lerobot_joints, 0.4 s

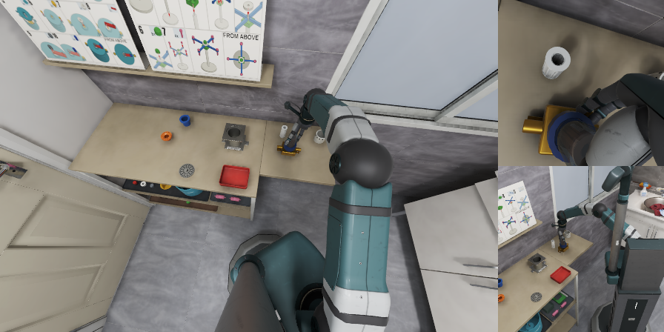R joints -57 55 65 60 36, 364 531 82, -56 -21 -80, 75 29 -60, 96, tips 14 -24 118, 23 95 127, 2 95 127. Torso joints 628. Base. Head 61 64. Camera -27 229 739, 21 39 -90, 88 -48 0
{"j1.pos": -57.3, "j2.pos": 54.6, "j3.pos": 64.6, "j4.pos": 60.3, "j5.pos": 36.3, "grip.pos": 100, "thumb_x.pos": 14.1, "thumb_y.pos": -24.1, "thumb_z.pos": 118.0, "index_x.pos": 22.8, "index_y.pos": 95.3, "index_z.pos": 127.0, "middle_x.pos": 1.8, "middle_y.pos": 94.8, "middle_z.pos": 126.6, "t1.pos": 628.3, "forward.pos": 0.0, "left.pos": 0.0, "turn_left.pos": 0.0, "pan.pos": 61.5, "tilt.pos": 63.8}

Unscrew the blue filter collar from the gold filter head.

{"j1.pos": -59.3, "j2.pos": 56.7, "j3.pos": 60.6, "j4.pos": 62.6, "j5.pos": -17.4, "grip.pos": 93, "thumb_x.pos": 14.0, "thumb_y.pos": -23.5, "thumb_z.pos": 118.6, "index_x.pos": 22.2, "index_y.pos": 78.0, "index_z.pos": 128.4, "middle_x.pos": 3.6, "middle_y.pos": 78.6, "middle_z.pos": 125.6, "t1.pos": 628.5, "forward.pos": -0.3, "left.pos": 0.0, "turn_left.pos": 0.2, "pan.pos": 61.4, "tilt.pos": 63.8}
